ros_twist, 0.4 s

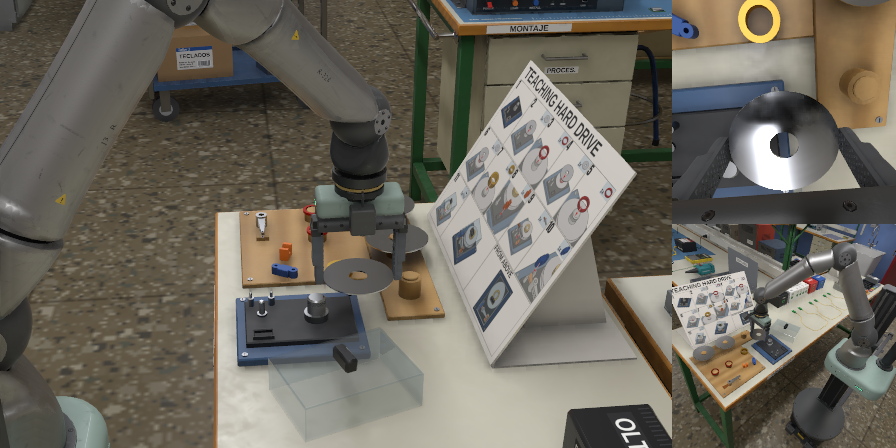R 322 -421 63, 0 0 -100, 0 -100 0, 94. Camera -778 -271 712, 88 -10 -46, -11 -99 0

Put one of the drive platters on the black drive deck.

twist: {linear: {x: -0.060, y: 0.128, z: -0.012}, angular: {x: 0.00, y: 0.00, z: 0.00}}
gripper: {position: 0.088}
